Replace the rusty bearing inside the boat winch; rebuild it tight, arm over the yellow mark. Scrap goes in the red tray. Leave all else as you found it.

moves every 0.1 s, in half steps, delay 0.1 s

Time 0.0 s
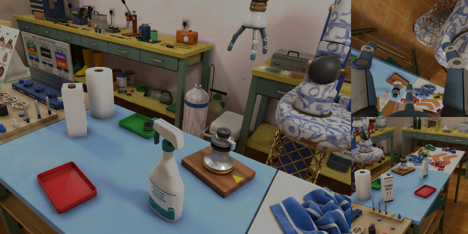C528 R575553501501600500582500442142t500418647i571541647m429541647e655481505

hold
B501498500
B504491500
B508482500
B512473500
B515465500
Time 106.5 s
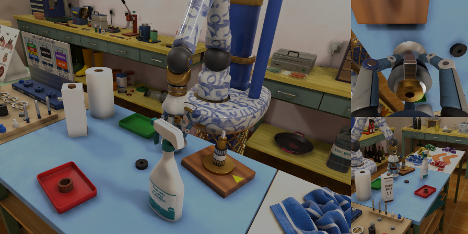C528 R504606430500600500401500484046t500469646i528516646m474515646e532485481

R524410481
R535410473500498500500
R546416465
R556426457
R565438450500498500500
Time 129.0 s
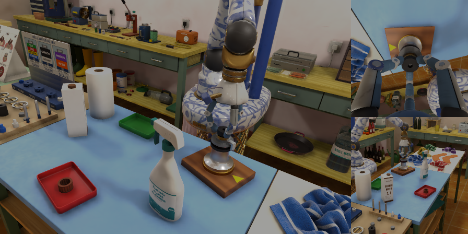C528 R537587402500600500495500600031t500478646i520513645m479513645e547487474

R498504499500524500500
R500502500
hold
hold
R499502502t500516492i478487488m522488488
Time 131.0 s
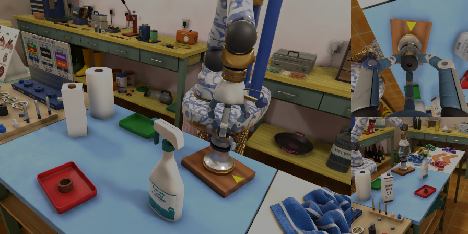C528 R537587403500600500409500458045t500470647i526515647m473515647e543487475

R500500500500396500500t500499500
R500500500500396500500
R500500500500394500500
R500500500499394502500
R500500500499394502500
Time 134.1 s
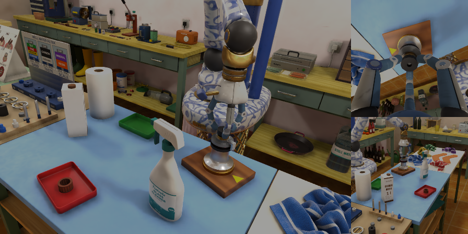C528 R537587403500600500510500600037t500473647i523513647m478513648e528488476

R500500500501584498500t500526487i471483481m531482479
R500500500501602498500t500535479i461478468m540476466
R500498500500606500500t500534480i462479470m539476468
R499498502500606500500
R499498502500604500500t500532481i462480470m537476469
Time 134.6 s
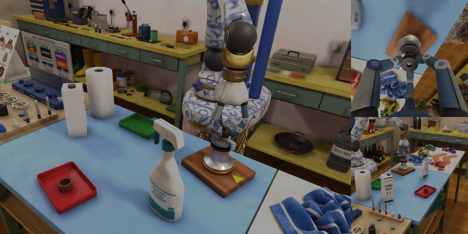C528 R537587403500600500584500554031t500476646i521511646m481513646e532487476

R499498502503604499500
R499498502501606498500
R499498502500606500500
R499498502500606500500m537475469
R499498502503606499500
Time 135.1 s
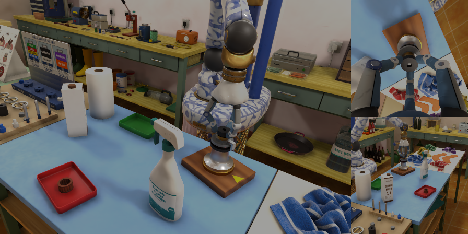C528 R537587403500600499592500460031t500476645i521511646m481513646e536487476

R499498502501604498500
R499498502500604500500i461481470m537474468
R499498502500606500500
R499498502501606498500
R499498502501604498500
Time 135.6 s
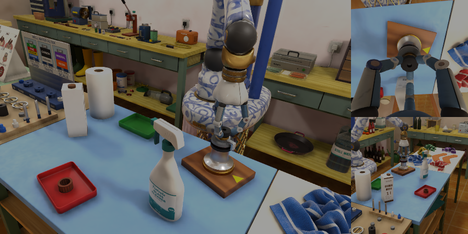C528 R537587403500600500518500402031t500476645i521512646m480513646e540487475

R499498502501606498500
R499498502500606500500
R499498502500606500500
R499498502501604498500
R499498502501606498500
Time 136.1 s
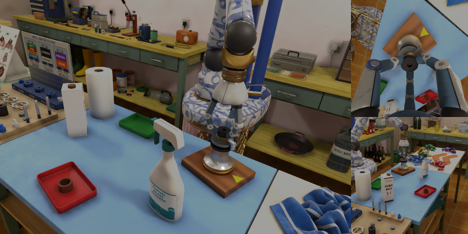C528 R537587403500600500428500430031t500476645i521512646m481513646e543487475

R499498502500606500500
R499498502500604500500t500531482m536474469
R499498502501604498500
R500498500501606498500
R500498500500606500500
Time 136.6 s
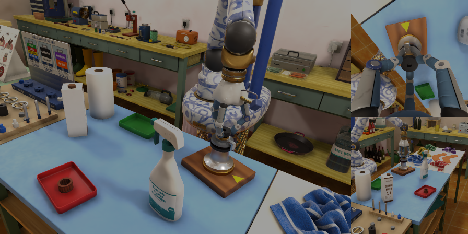C528 R537587403500600500402500521031t500476645i520512646m480512646e546487475

R499498502500604500500
R499498502500606500500
R500500500500606500500
R500500500500606500500
R499498502500604500500
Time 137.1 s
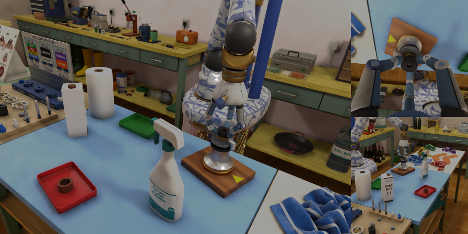C528 R537587403500600500463500593031t500476645i520512645m480512646e549487474

R499498502500598500500
R500498500500562500500
R500498500500522500500
Rt500530484i464482473m535475471
Rt500524489i470485481m529478479
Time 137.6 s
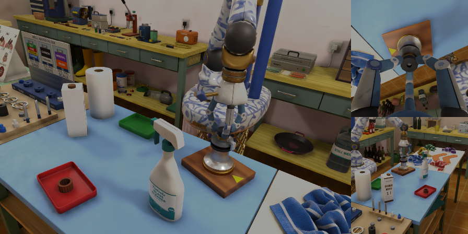C528 R537587403500600500509500600031t500476645i520512645m480512646e551487474

Rt500523490i472486483m527479481
Rt500523489
Rt500512495i484493493m515489492
Rt500501500i499500500m501500500
Rt500499500i501500500m500501500
R500500500500498500500t500499500i501501500m499500500
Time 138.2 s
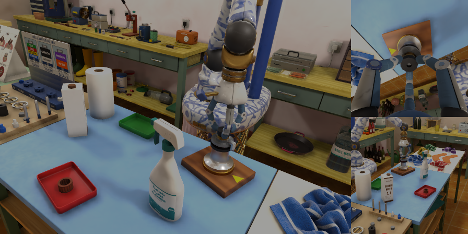C528 R537587403500600500509500600036t500474646i522513646m478513647e551487474

R500500500500474500500t500499499i501501499m499500499
R500500500500434500500t500498499i501501499m499500499
R500500500500406500500t500497499i503501499m498501499
R499500502500396500500
R499500502500394500500t500499501i503501501m497502501
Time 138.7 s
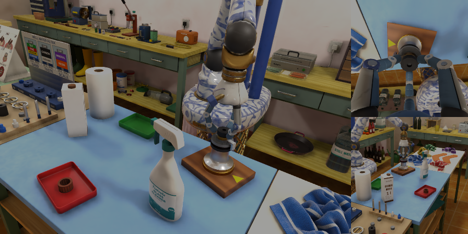C528 R537587403500600500450500586041t500470645i524514645m476514646e549487474

R498500499499394502500t500499501
R500498500498394499500i502501501
R500498500498394499500m499501500
R500500500500396500500
R500500500500396500500t500499500
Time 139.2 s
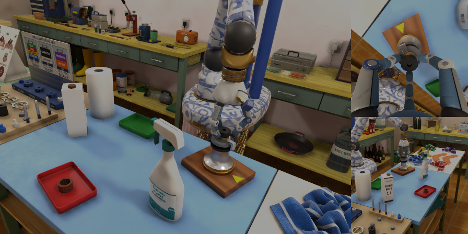C528 R537587403500600500400500506045t500470646i526515646m473515647e545487475

R500500500500394500500
R500498500500394500500
R500498500500394500500
R500500500500394500500
R500500500497394501500
